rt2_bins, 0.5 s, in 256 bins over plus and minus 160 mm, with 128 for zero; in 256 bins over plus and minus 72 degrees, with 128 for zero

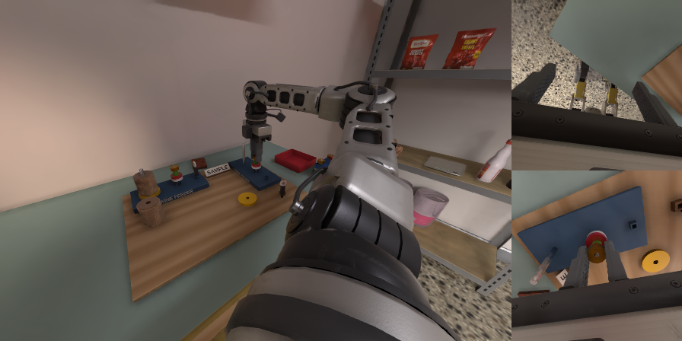R 313 -579 90, 0 0 -100, -82 58 0, 23. L 429 91 287, 0 0 -100, 0 -100 0, 110. Base. Head -65 30. Camera 79 -82 347, 37 -78 -50, -90 -43 0

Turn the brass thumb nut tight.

0 128 128 128 128 128 127 174 128 128 128 128 128 128 0 128 128 128 128 128
